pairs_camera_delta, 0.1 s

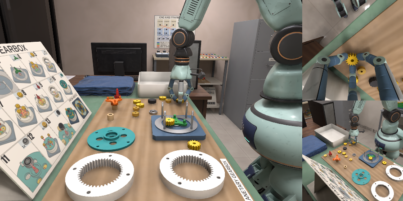R 124 -6 856, -1 95 31, -92 12 -38, 25, tips 0 -21 146, 17 10 146, -18 10 145. Base. Camera 288, 1 -95 -31

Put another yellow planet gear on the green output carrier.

position x=+0 y=-20 z=-10 rotation rx=+0.0 ry=+0.2 rz=+0.1 grip=-15 thumb thumb_x=+0 thumb_y=+6 thumb_z=-3 index index_x=-7 index_y=-4 index_z=-3 middle middle_x=+8 middle_y=-5 middle_z=-4 | base forward=+0 left=+0 turn_left=+0.0
